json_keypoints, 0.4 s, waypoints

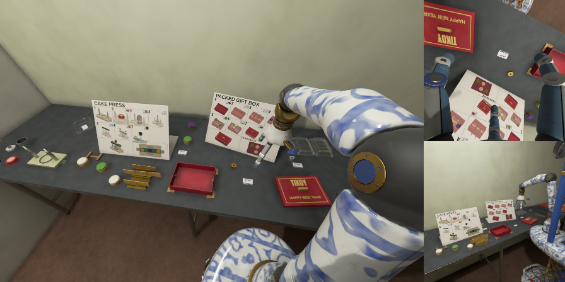R 457 81 241, 0 0 -100, 0 100 0, 142, tips 0 -82 147, 71 41 147, -71 41 147. Base. Camera 16 175 732, 65 21 -73, 31 -95 0
{"arm": {"points": [457.1, 80.4, 360.7, 457.0, -0.5, 240.7, 457.0, 161.6, 240.8], "thumb": [0.0, -81.8, 146.7], "index": [70.7, 40.8, 146.8], "middle": [-70.7, 40.8, 146.8]}, "base": [0.0, 0.0, 0.000]}

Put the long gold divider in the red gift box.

{"arm": {"points": [456.8, 80.8, 360.8, 456.8, -0.3, 240.8, 456.8, 161.8, 240.8]}, "base": [-14.9, 77.6, 0.086]}
